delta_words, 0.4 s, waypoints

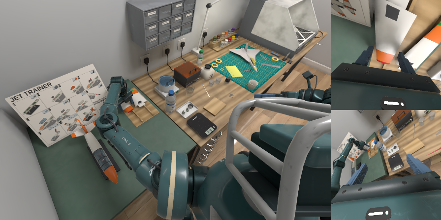R 427 473 457, -64 53 55, 77 43 48, 110. L -230 770 637, 6 100 5, 69 -7 72, 70. Base. Camera 1582, 2 78 62, 100 -2 0

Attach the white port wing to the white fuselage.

L left 1 down 10 away 1 cw 1 B500500500
